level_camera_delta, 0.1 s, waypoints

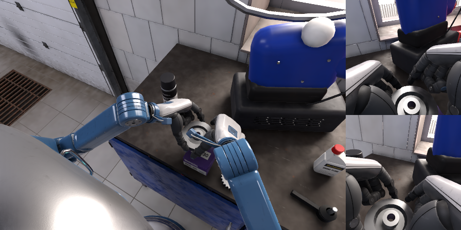R 57 684 384, -39 88 25, 52 -1 85, 93, tips 21 -11 176, 22 144 177, 9 62 106, -14 57 94, -30 55 85. L 19 684 410, 41 88 -24, -51 1 -86, 77, tips 22 2 177, 21 -129 178, 9 -64 89, -14 -61 80, -31 -59 73. Camera 1673, -7 81 58, 100 9 0

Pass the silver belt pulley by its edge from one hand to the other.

R487500506500500500501t500500500i500500500m500500500r500500501l501500500 L500497500500499499484t503459499i503542497m500501500r500500500l501500501
